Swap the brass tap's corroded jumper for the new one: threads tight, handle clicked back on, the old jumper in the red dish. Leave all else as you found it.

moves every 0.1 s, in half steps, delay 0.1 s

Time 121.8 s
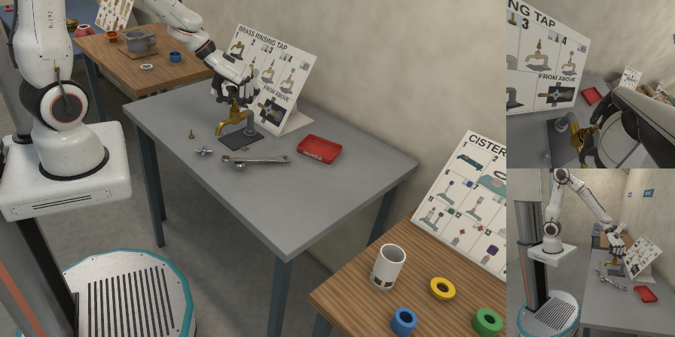C538 R486645517504600500598496481011t524543655i525589657m509561605r486557594l470555584e395518457

R496500498498598500500
R498502498498602500500
R496502498498606502500
R496502498498608504500t500502499
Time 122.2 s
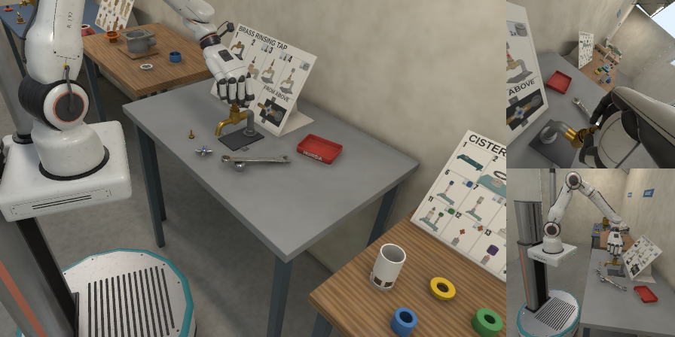C538 R485645517504600498560496420010t525544655i525589657m509561605r486557594l470555584e405523472

R496502498500610502500
R496502500500608502500
R498502500500608504500
R498502500502608504500t501500500i500497500
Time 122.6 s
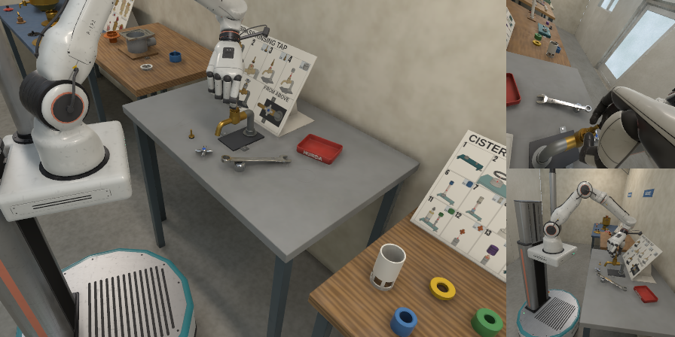C538 R484645517501600496483496402009t524545654i525589657m509561605r486557594l470555584e420535485

R498500500502608502500t500499500i500494499
R498500500502608502500
R498500500502608502500i501495500
R500498500502606502500i501495500
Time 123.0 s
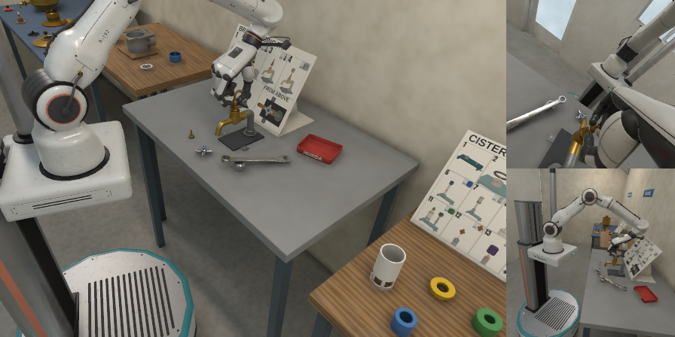C538 R484645518497600497417496445008t524544654i525584656m509561605r486557594l470555584e434544485

R500496500504586500500i501495500
R500496498504566500500i500495500
R500496498504538500500t500502500i500499499
R500498496504512500500t500505499i500498498m500500498r500500498l500500499
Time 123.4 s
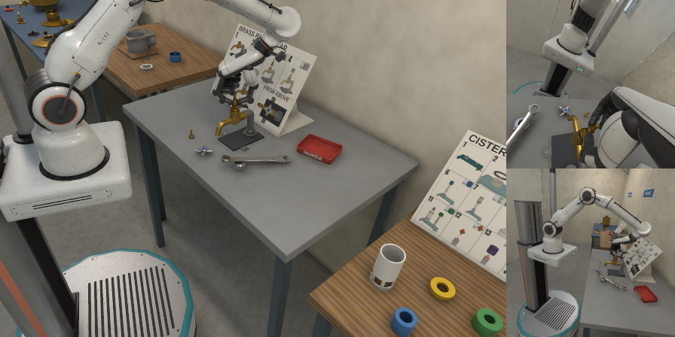C538 R484645519495600498400495500005t524544654i526579657m509561605r486557594l470555584e438543477

R500498496504484500500t501508498i501495497m500499495r500500496l501500496
R498496496502460500500t501508497i501493496r500500496l501501496
R498498496500434498500m500500495r500500496l501501496
R498498496500412498500t501510496i502491496m500500495r499500496l501501496
